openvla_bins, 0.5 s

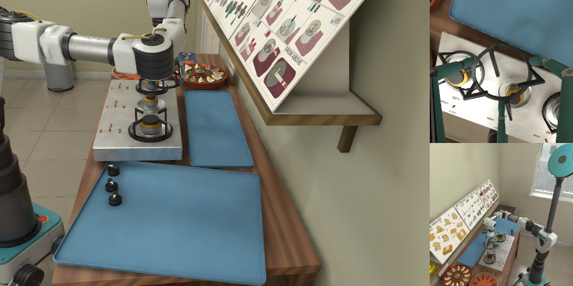R -182 -247 1327, 1 78 62, -3 62 -78, 118, tips 0 -65 199, 58 34 199, -56 33 199. Base. Camera 665, 8 -85 -53

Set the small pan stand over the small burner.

110 143 110 116 105 125 150 128 128 128 128 128 128 128 128 128 128 128 128
